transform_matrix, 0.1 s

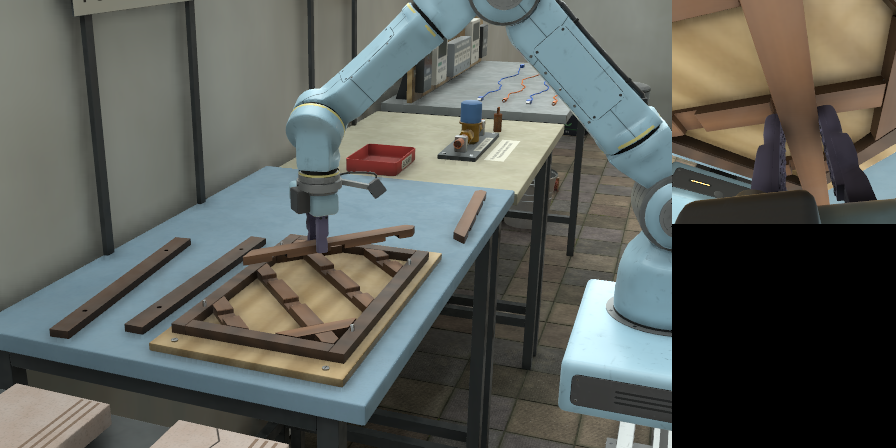R 571 138 69, -1 0 -100, 73 -69 0, 23. Base. Camera 76 1297 530, 35 -88 -32, -93 -37 -1
matrix: 0.687 0.727 -0.007 0.571 0.727 -0.687 -0.001 0.138 -0.006 -0.004 -1.000 0.069; gripper: 0.023
base: 0.000 0.000 0.000

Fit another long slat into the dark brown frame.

matrix: 0.707 0.707 -0.005 0.573 0.707 -0.707 0.005 0.155 0.000 -0.007 -1.000 0.056; gripper: 0.000
